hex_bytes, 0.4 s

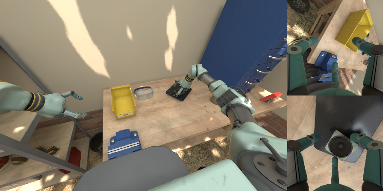R 303 542 629, -18 94 27, 51 33 -80, 83, tips 0 -50 146, 42 25 146, -42 24 146. L -318 369 286, 24 85 48, 2 -50 87, 92, tips 0 54 146, 46 -27 147, -47 -27 147. Camera 600, 0 69 72, 100 0 0

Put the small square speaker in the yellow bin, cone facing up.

8058228538008008007DC8008A18008228168017DE81480180080080080080080059E800800800800800800800800800
